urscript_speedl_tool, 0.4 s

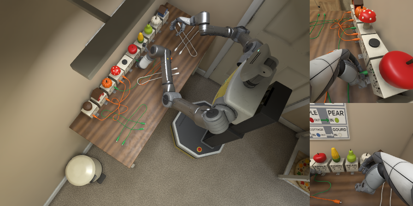R 215 1340 936, -43 84 -33, -61 0 79, 40, tips 14 23 134, 25 79 135, 6 79 135, -11 80 131. L -39 1482 767, -30 80 51, 47 -34 82, 0, tips 18 -39 122, 19 -60 124, 7 -49 67, -12 -47 60. Base. Camera 1513, 5 96 29, 100 -6 0

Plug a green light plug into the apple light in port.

speedl(in_tool([0.000, 0.000, 0.000, 0.00, 0.00, 0.00]), a=5) # right
rq_move(158) # right
set_thumb([0.000, 0.000, 0.000]) # right
set_index([0.000, 0.000, 0.000]) # right
set_middle([0.000, 0.000, 0.000]) # right
set_ring([0.000, 0.000, 0.000]) # right
speedl(in_tool([0.010, 0.000, 0.006, 0.00, 0.00, 0.00]), a=5) # left
rq_move(255) # left
set_thumb([0.003, -0.011, -0.005]) # left
set_index([0.002, 0.012, -0.009]) # left
set_middle([0.000, 0.000, 0.003]) # left
set_ring([0.000, 0.000, 0.000]) # left
set_base([0.000, 0.000, 0.000])
